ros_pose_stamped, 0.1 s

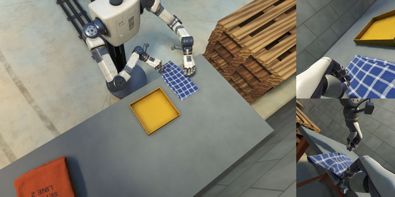R 394 84 821, 47 18 -86, 80 32 51, 0, tips 17 39 126, 26 50 126, 9 51 128, -10 43 56, -22 42 51. L 562 163 875, 20 -15 -97, -79 56 -25, 0, tips 15 -45 121, 22 -56 125, 4 -55 124, -13 -58 122, -28 -60 109. Base. Camera 878 -531 2006, -28 29 -91, 68 73 2
right_pose: {position: {x: 0.3944, y: 0.0838, z: 0.8209}, orientation: {x: 0.542, y: 0.798, z: 0.216, w: 0.150}}
right_gripper: {position: 0.0000}
right_thumb: {thumb_x: 0.0165, thumb_y: 0.0391, thumb_z: 0.1264}
right_index: {index_x: 0.0257, index_y: 0.0498, index_z: 0.1256}
right_middle: {middle_x: 0.0088, middle_y: 0.0511, middle_z: 0.1279}
right_ring: {ring_x: -0.0100, ring_y: 0.0426, ring_z: 0.0557}
right_little: {little_x: -0.0219, little_y: 0.0417, little_z: 0.0512}
left_pose: {position: {x: 0.5621, y: 0.1634, z: 0.8753}, orientation: {x: -0.456, y: 0.881, z: -0.113, w: 0.057}}
left_gripper: {position: 0.0000}
left_thumb: {thumb_x: 0.0150, thumb_y: -0.0454, thumb_z: 0.1212}
left_index: {index_x: 0.0216, index_y: -0.0559, index_z: 0.1247}
left_middle: {middle_x: 0.0039, middle_y: -0.0553, middle_z: 0.1242}
left_ring: {ring_x: -0.0127, ring_y: -0.0581, ring_z: 0.1221}
left_little: {little_x: -0.0275, little_y: -0.0599, little_z: 0.1092}
base: {forward: 0.0000, left: 0.0000, turn_left: 0.000}

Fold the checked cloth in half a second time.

right_pose: {position: {x: 0.3947, y: 0.0838, z: 0.8211}, orientation: {x: 0.542, y: 0.798, z: 0.216, w: 0.150}}
right_thumb: {thumb_x: 0.0176, thumb_y: 0.0684, thumb_z: 0.1154}
right_index: {index_x: 0.0207, index_y: 0.0388, index_z: 0.1214}
right_middle: {middle_x: 0.0043, middle_y: 0.0363, middle_z: 0.1199}
right_ring: {ring_x: -0.0101, ring_y: 0.0428, ring_z: 0.0554}
right_little: {little_x: -0.0215, little_y: 0.0417, little_z: 0.0512}
left_pose: {position: {x: 0.6007, y: 0.1422, z: 0.8695}, orientation: {x: -0.469, y: 0.877, z: -0.090, w: 0.049}}
left_gripper: {position: 0.0047}
left_thumb: {thumb_x: 0.0152, thumb_y: -0.0370, thumb_z: 0.1248}
left_index: {index_x: 0.0211, index_y: -0.0577, index_z: 0.1256}
left_middle: {middle_x: 0.0039, middle_y: -0.0577, middle_z: 0.1255}
left_ring: {ring_x: -0.0126, ring_y: -0.0585, ring_z: 0.1219}
left_little: {little_x: -0.0271, little_y: -0.0603, little_z: 0.1092}
